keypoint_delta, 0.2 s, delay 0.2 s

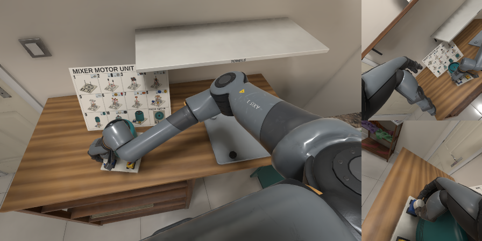R -298 621 266, 0 100 0, -98 0 19, 19, tips 17 29 123, 25 65 125, 6 64 124, -14 43 56. L -423 108 137, -1 100 0, -1 0 -100, 96, tips 17 13 122, 29 -106 123, 6 -107 125, -18 -107 121. Base. Head -20 54. Camera 1591, 0 80 59, 100 0 0

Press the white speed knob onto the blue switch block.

R501510501484500503514500498t507545476i498474489m500477488r500500500 L500500500 B500500500
